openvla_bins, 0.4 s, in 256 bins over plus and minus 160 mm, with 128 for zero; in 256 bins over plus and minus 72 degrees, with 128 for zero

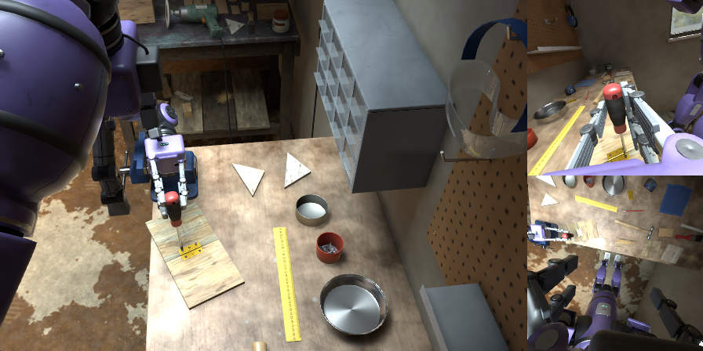R -162 -11 584, 0 69 73, 12 72 -68, 128. L -205 60 1125, 23 81 -54, -97 14 -20, 31. Camera 1042, 0 -69 -73

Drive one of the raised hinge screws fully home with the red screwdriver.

128 128 128 128 128 128 255 133 128 128 128 160 163 1
